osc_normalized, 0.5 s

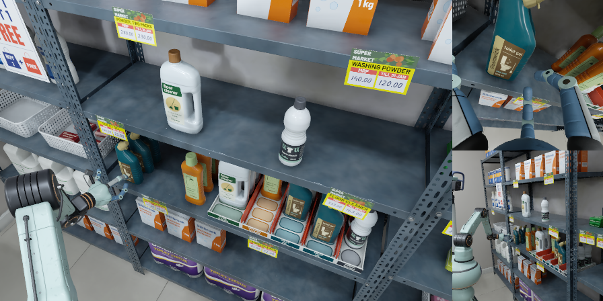R 561 341 106, 95 -15 -26, -15 -99 0, 89, tips 0 -115 125, 18 11 147, -18 11 146. Base. Camera -39 -378 1071, 66 30 -69, 41 -91 0

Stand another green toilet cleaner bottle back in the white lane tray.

[0.379, -0.037, 0.004, 0.011, 0.008, -0.012, -0.24, 0.000, 0.000, 0.000, 0.000, 0.000, 0.000, 0.000, 0.000, 0.000, 0.000, 0.000, 0.000]
